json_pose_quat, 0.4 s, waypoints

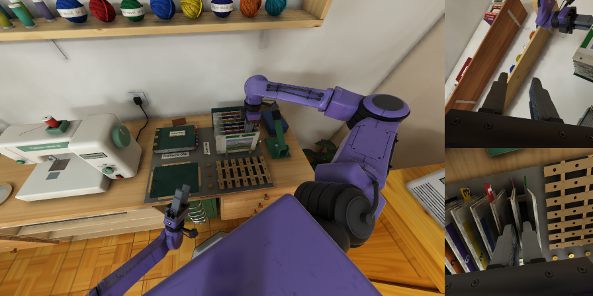R 464 -391 918, -1 0 -100, -92 40 1, 16. L 353 -17 897, 42 -56 71, 42 -57 -70, 36. Base. Head -31 54. Camera 113 -38 1424, 50 -31 -81, -52 -85 0
{"right": {"position": [0.464, -0.391, 0.918], "rotation": [0.002, 0.546, -0.838, -0.003], "gripper": 0.016}, "left": {"position": [0.353, -0.017, 0.897], "rotation": [0.290, -0.121, 0.360, -0.878], "gripper": 0.036}, "base": [0.000, 0.000, 0.000], "head": [-0.546, 0.939]}

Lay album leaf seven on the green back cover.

{"right": {"position": [0.463, -0.391, 0.909], "rotation": [0.001, 0.546, -0.838, -0.002]}, "left": {"position": [0.353, -0.016, 0.897]}, "base": [0.000, 0.000, 0.001]}
